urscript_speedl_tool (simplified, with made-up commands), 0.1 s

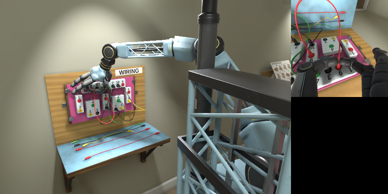R -306 292 1074, -51 83 24, -79 -34 -51, 0, tips 0 -15 156, 30 105 171, 0 9 158, -30 105 171. Base. Camera 1342, 0 29 96, 100 1 0

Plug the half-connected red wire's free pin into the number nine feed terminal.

speedl(in_tool([0.026, -0.009, -0.052, 0.00, 0.00, 0.00]), a=5)
rq_move(217)
set_thumb([0.000, -0.017, -0.001])
set_index([0.000, 0.054, -0.041])
set_middle([0.000, 0.024, 0.007])
set_ring([0.000, 0.000, 0.000])
set_base([0.000, 0.000, 0.00])
